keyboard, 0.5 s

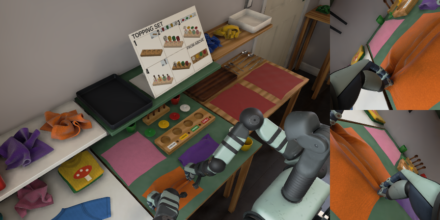R 106 1141 730, 0 100 0, -67 1 74, 0, tips 12 34 105, 18 42 105, 2 40 104, -11 38 102. L -48 1142 596, 1 100 0, 68 -1 -74, 0, tips 14 -32 104, 17 -45 105, 4 -41 105, -11 -38 102. Base. Camera 1165, -1 69 73, 100 1 0

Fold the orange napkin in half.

R> a1 r32 w2 L> r31 s1
